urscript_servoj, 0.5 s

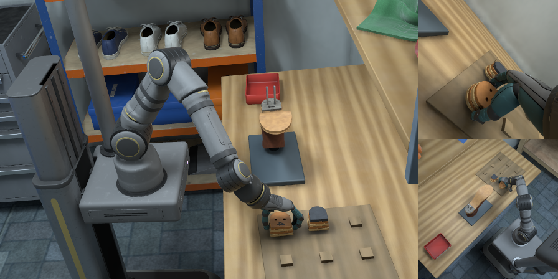R joints 0 27 -43 114 78 43 -101, 457 -204 36, 1 1 -100, 100 9 1, 57, tips 13 3 104, 18 72 105, 3 73 105. Torso joints 485. Base. Camera 444 -1151 1002, -12 80 -58, 99 7 -10
servoj([0.0041, 0.4786, -0.7508, 1.9841, 1.3577, 0.7460, -1.7559])
rq_move(75)
set_thumb([0.013, 0.003, 0.104])
set_index([0.018, 0.072, 0.105])
set_middle([0.003, 0.073, 0.105])
set_torso([0.485])
set_base([0.000, 0.000, 0.0000])

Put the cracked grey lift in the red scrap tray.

servoj([-0.1922, 0.2303, -0.8837, 1.9606, 0.9700, 0.7496, -1.3697])
rq_move(29)
set_thumb([0.012, -0.003, 0.104])
set_index([0.018, 0.081, 0.105])
set_middle([0.003, 0.081, 0.105])
